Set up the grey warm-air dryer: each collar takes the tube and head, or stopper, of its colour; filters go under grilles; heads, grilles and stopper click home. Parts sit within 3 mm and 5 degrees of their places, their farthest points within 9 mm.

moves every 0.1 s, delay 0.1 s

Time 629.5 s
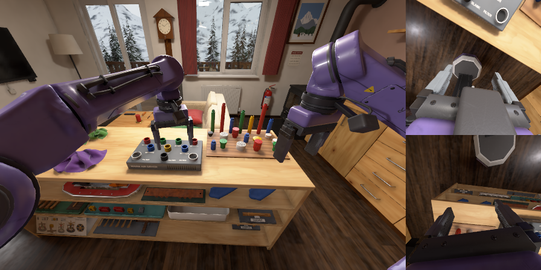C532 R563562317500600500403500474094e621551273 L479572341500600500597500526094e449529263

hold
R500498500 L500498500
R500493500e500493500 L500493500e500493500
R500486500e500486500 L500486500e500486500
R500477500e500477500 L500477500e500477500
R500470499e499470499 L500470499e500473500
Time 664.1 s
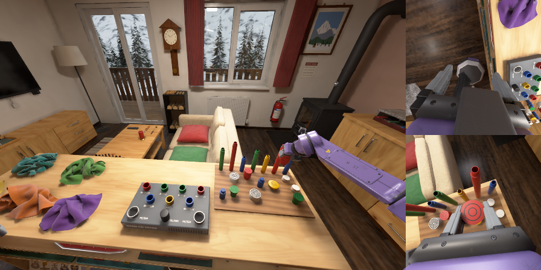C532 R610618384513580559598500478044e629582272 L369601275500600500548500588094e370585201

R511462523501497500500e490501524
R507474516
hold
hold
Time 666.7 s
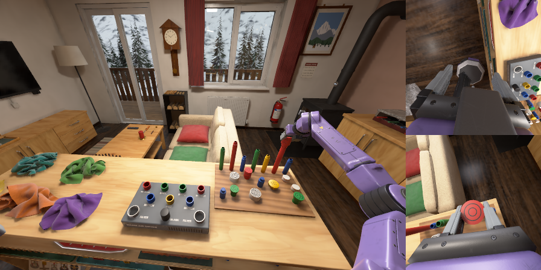C532 R621609408511579560598500482044e618583294 L369600276500600500548500588094e371584202

hold
hold
hold
hold
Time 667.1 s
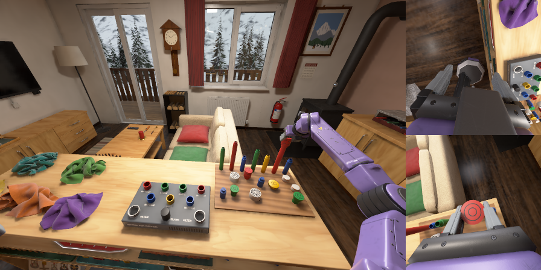C532 R621611409511580559598500482044e618583295 L369600276500600500548500588094e371584203

R502512502498500500500
R500501501500500500500
R500488500
R499475500
R494465495
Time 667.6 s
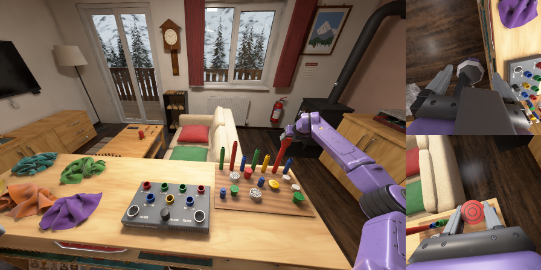C532 R620610407511580559598500482044e618583293 L369600275500600500548500588094e371583202

R486460488501499500500
R473463479501497500500
R462468472501496500500
R451473468500495500500
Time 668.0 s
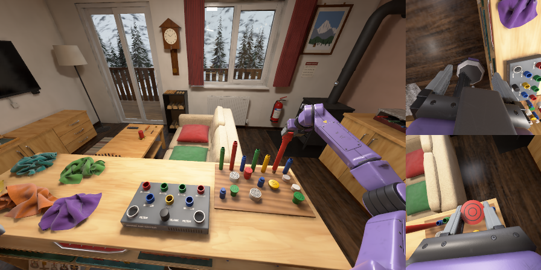C532 R617600405511580559598500483044e618580292 L369599275500600500548500588094e371583201

R443476466500495500500
R436479466500494500500
R431482468500494500500
R428486472499494500500e497498505
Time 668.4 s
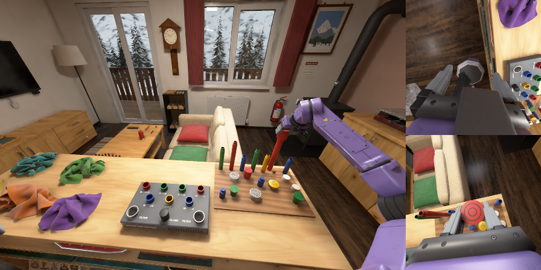C532 R601592395508579560599500488044e621578287 L369599275500600500548500588094e370583201

R426490476499494501500e492499512
R425493479499494501500e488499517
R425495481500494501500e485498520
R424496481500495500500e482496522
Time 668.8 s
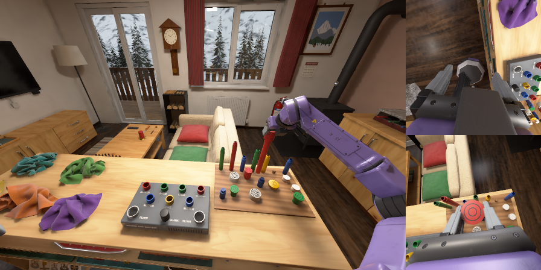C532 R580589387504580560600500494044e620578289 L369600275500600500548500588094e370584201

R424496480500495500500e480497524
R425497478500495500500
R426498477500494500500
R426499477500494500500
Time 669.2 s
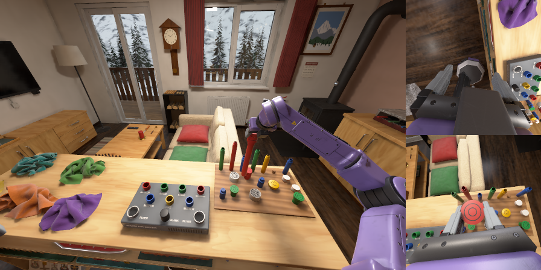C532 R557588381501580561600500499044e614578296 L369600275500600500548500588094e370584201

R426499476500494500500
R426499477500494500500
R425500477500494500500
R426501478500494501500
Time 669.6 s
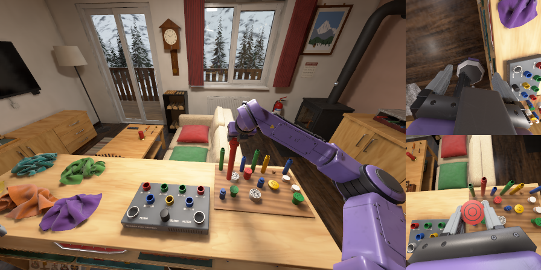C532 R535588374497580560600500505044e605576304 L369601275500600500548500588094e370584201

R427503478500495501500e455495525
R432505480500495501500e456497522
R439507482500496500500e458500519
R451508486500496500500e465499514
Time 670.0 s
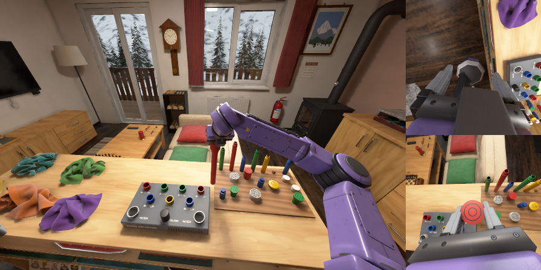C532 R513588368494580560599500510044e592573312 L369600275500600500548500588094e370584201

R464508489
R479505493
hold
hold
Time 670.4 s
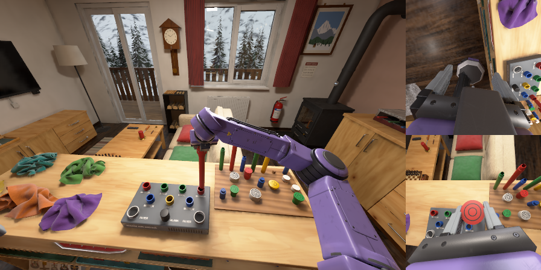C532 R501590364492580560599500513044e583573315 L369600275500600500548500588094e371584201

R499500499
hold
hold
hold
hold
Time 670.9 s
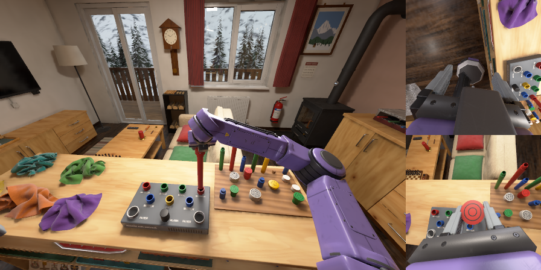C532 R499591363492580560599500514044e582573315 L369600275500600500548500588094e370584201

hold
R501502500
R501504500
R501506500
R500507499
R500507499
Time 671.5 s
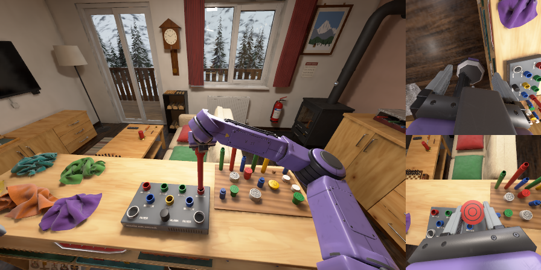C532 R499591363491580560599500514044e583573315 L369600275500600500548500588094e370584201

R500507499
R501507500
R501508500
R500508500
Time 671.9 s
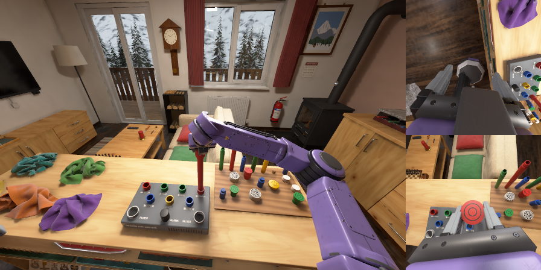C532 R499594363492580560599500514044e583574315 L369600275500600500548500588094e370584201

R500508500
R500507500
R500507500
R500507500500500500500
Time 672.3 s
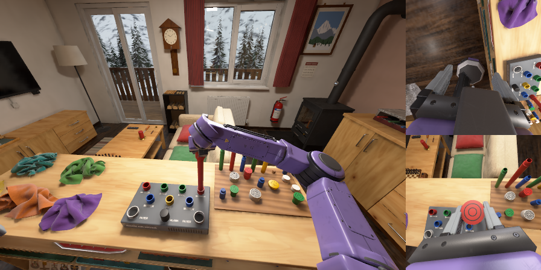C532 R499596363492580560599500514044e583576315 L369600275500600500548500588094e370584201

R500507500
R500508500
R500508500
R500508501499500500500
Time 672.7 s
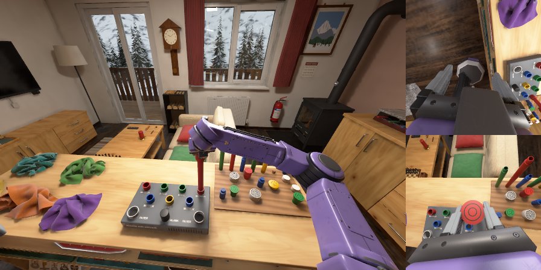C532 R499598363492580560599500514044e583577315 L369600275500600500548500588094e370584201

R500507501
hold
R500503500
R500501500
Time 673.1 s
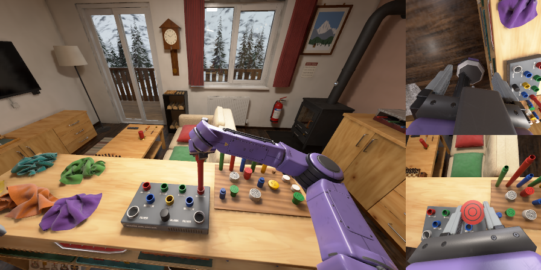C532 R499600364492580560599500514044e584578316 L369600275500600500548500588094e370584201

R500500500500500500500
R500499500
hold
hold
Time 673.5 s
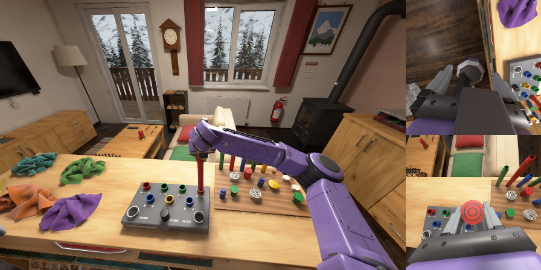C532 R499600363492580560599500514044e584577315 L369600275500600500548500588094e370584201

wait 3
R500499500
hold
hold
R500499500500500500522
hold
hold
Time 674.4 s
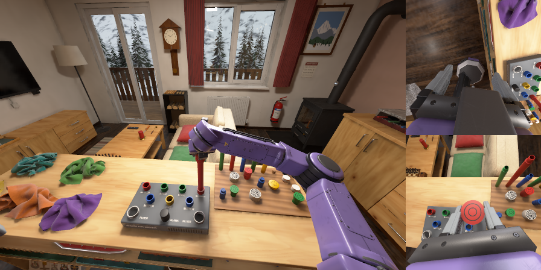C532 R499599363492580560599500514061e584577315 L369600275500600500548500588094e370584201

hold
R501495498
R502487494
R503477489
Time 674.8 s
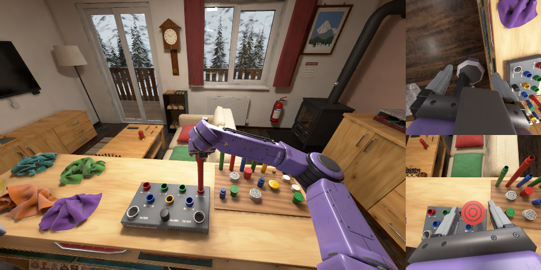C532 R499599363492580560599500514066e583577315 L369600275500600500548500588094e370584201

R503469485
R509468483500501500500
R517475483500502500500
R532486483500504500500
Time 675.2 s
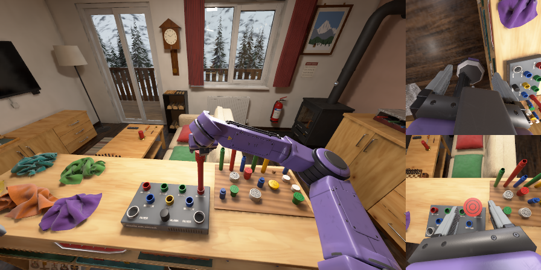C532 R501590359492580560599500514066e584572315 L369600275500600500548500588094e370584201

R547498484500507500500
R561510485499509500500e547511478
R568519487499510500500
R571527489499510500500
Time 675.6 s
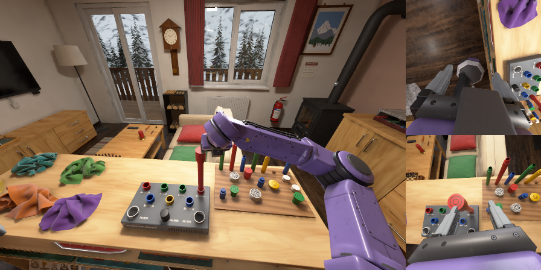C532 R514590354496580560600500507066e594571311 L369600275500600500548500588094e370584201

R571533493500511500500
R570537496500511499500
R569540499500511499500
R568541501500511499500
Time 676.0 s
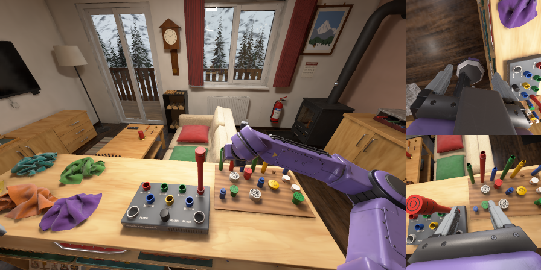C532 R535599352502580560600501496066e610578300 L369600275500600500548500588094e370584201

R567542502500511500500
R567543503500511500500
R566543502499511500500
R567543502499511499500
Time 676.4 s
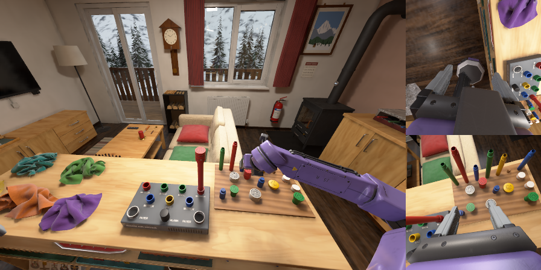C532 R553610353508580560599501486066e623581284 L369600275500600500548500588094e370584201

R567542502500511499500
R567542501500511499500
R567541501500511500500
R567541500500510500500
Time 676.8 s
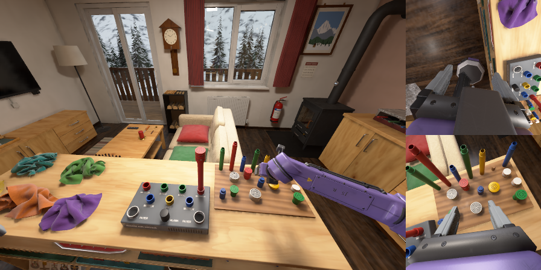C532 R575625354516580558597500474066e630582269 L369600275500600500548500588094e370584201

R568541500500510500500e506493465
R568541500500510500500e505492470
R568541500500511500500
R567541501500511500500
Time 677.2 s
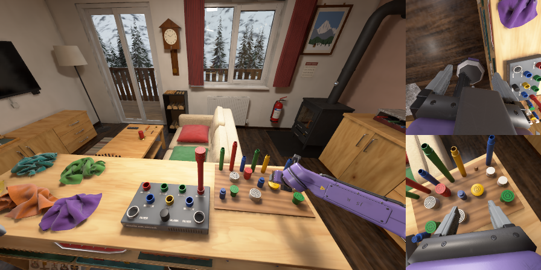C532 R593636355521580556594500465066e633580258 L369600275500600500548500588094e370584201

R567541501500511500500
R564540501500510500500
R560537501500510499500
R550531500500508499500
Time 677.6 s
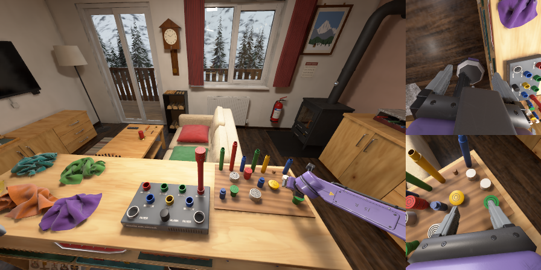C532 R613648355527580553589500455066e633579253 L369600275500600500548500588094e370584201

R539524500500506499500
R526516500500504500500
R515509500
hold
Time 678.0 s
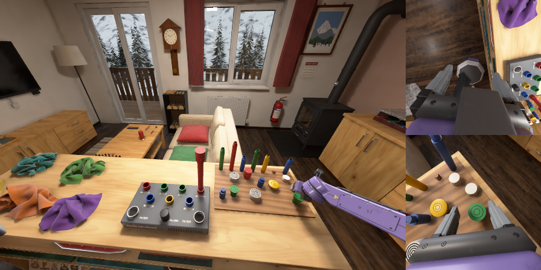C532 R627657355531580551585500448066e633580253 L369600275500600500548500588094e370584201

hold
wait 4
R500506500
R500512500
R500520500
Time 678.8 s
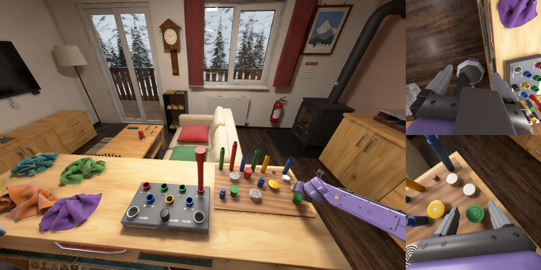C532 R628658355531580551585500447066e633580254 L369600275500600500548500588094e370584201

R500525500
R500524500
R499520500
R500513500
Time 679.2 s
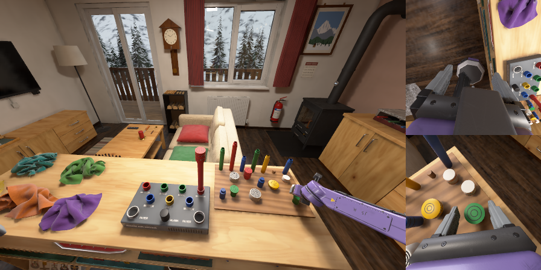C532 R628665356531580551585500447066e633581256 L369600275500600500548500588094e370584201

hold
hold
hold
hold
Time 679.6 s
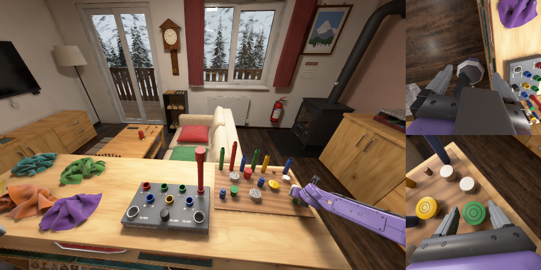C532 R628668356531580551585500447066e633582258 L369600275500600500548500588094e370584201

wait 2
R500500500500500500460
R500500500500500500460
R500500500500500500460
R500500500500500500490
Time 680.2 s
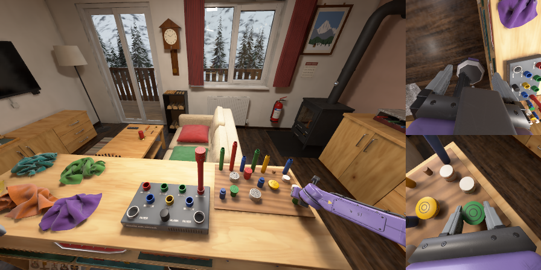C532 R628668356531580551585500447046e633582258 L369600275500600500548500588094e370584201

R500495500500500500490
R500487500500500500490
R496477504
R489469510501498500500
R479463520500497500500
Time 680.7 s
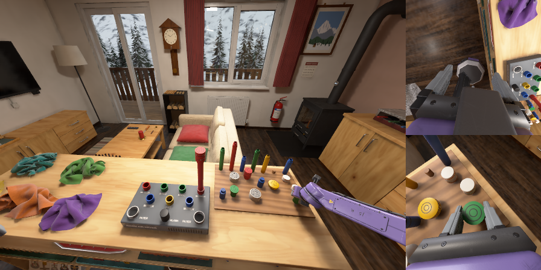C532 R628665356531580551585500447046e633582256 L369600275500600500548500588094e370584201

R470459529500495500500
R464457535500494500500
R460455538500493500500
R459455539500493500500
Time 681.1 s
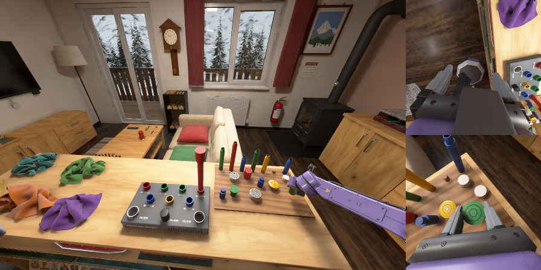C532 R622655361530580552587500450046e632582260 L369600275500600500548500588094e370584201

R459454539500493500500
R459454539500494500500
R459454539501494500500
R458454539501493500500
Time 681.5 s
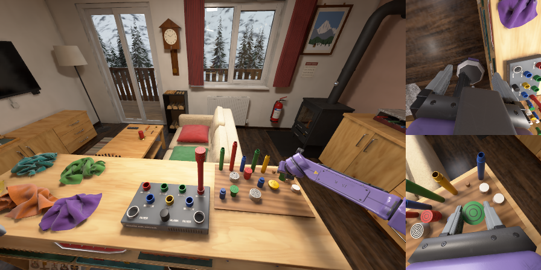C532 R610642373526580554590500456046e630583269 L369600275500600500548500588094e370584201

R458454539501493500500
R460457537500493500500e479500540 Le501500500
R464460534500494500500e479499538
R470467528500495500500e481499532
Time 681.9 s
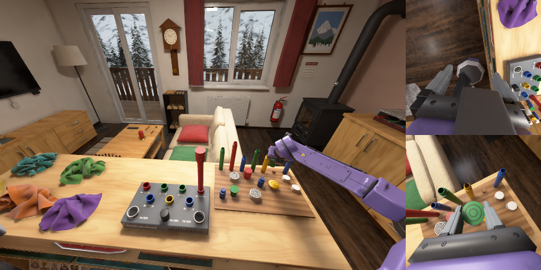C532 R596626386522580556593500464046e625583281 L369600275500600500548500588094e370584201

R477475522e484497525
R484483514e489498516
R491490508
R496495503500499500500
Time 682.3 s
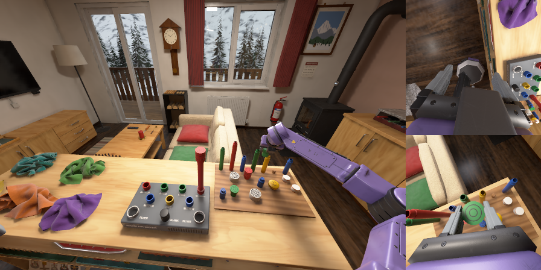C533 R589618393520580557595500467046e619582290 L369600275500600500548500588094e370583201

hold
hold
hold
hold
hold
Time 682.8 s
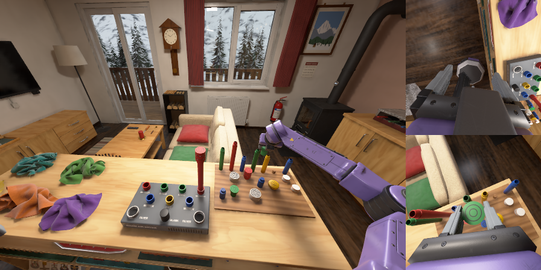C532 R587616395519580557595500468046e618582291 L369600275500600500548500588094e370584201

hold
hold
R500501500
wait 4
R499500510
R498501520
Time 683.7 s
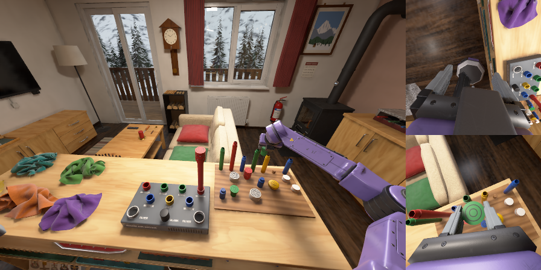C532 R587616395519580557595500468046e618582291 L369600275500600500548500588094e370584201

R497502532
R496504538
R496506536
R497507529
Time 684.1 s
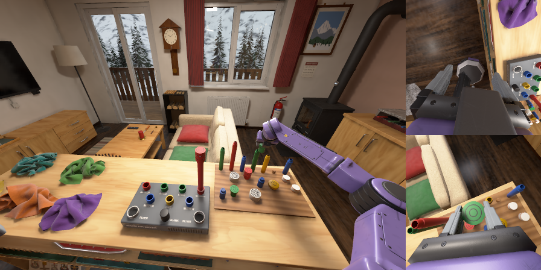C532 R586617404519580556595500468046e614582296 L369600275500600500548500588094e370584201

R498509518
R499510509
R500510503
R500510501
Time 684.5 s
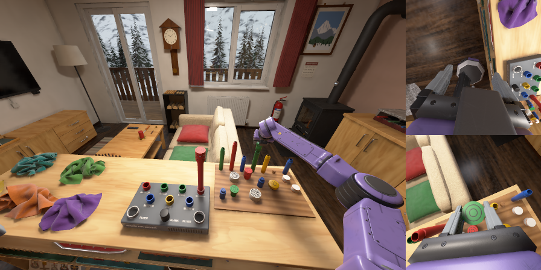C532 R586620410519580557595500468046e609583301 L369600275500600500548500588094e370584201

R501512501
R501515501499500500500
R502518501
R502519501498500500500
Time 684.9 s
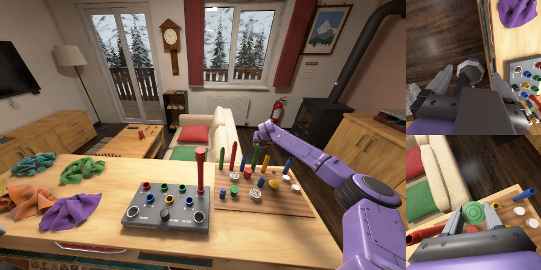C532 R586623410519580557595500468046e608584302 L369600275500600500548500588094e370584201

R503523502497500500500
R503526503
R504526503496501500500 L502500504
hold
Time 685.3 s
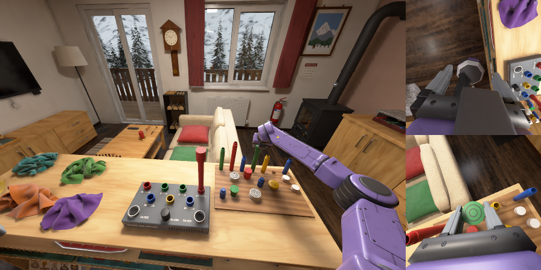C532 R587625412519580557595500469046e609585304 L369600276500600500548500588094e371584203

hold
hold
hold
R502512502498500500500
R501502500499500500500
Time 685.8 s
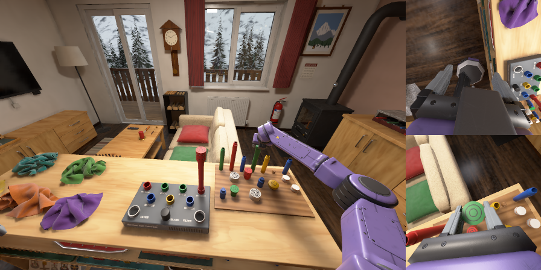C532 R587625412519580557595500468046e609585304 L369600276500600500548500588094e371584203

R500488500e502498497
R500472500
R497456497500500500500
R491444492501499500500
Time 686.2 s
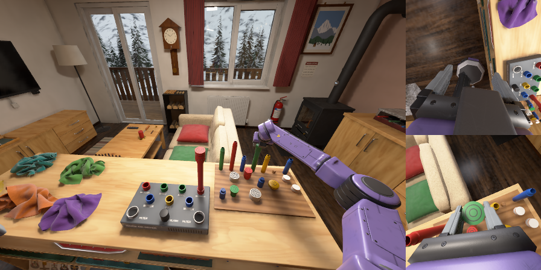C533 R586622409519581556595500469046e608584301 L369600275500600499548501588094e370584200

R481444484501497500500
R471449478501495500500
R459458473500494500500
R448467469500493500500
